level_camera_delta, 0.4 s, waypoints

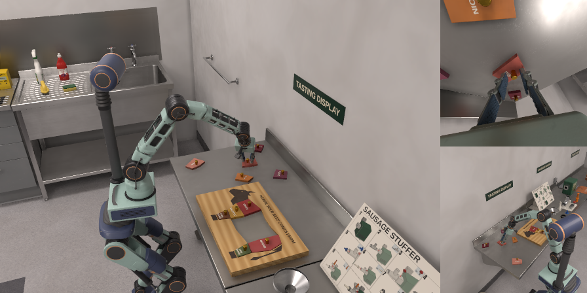R 122 1104 1751, 12 87 49, -97 0 25, 34. Base. Camera 1142, -1 50 86, 100 2 0

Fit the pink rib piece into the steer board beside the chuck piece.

R500500500500500500474 B500500500
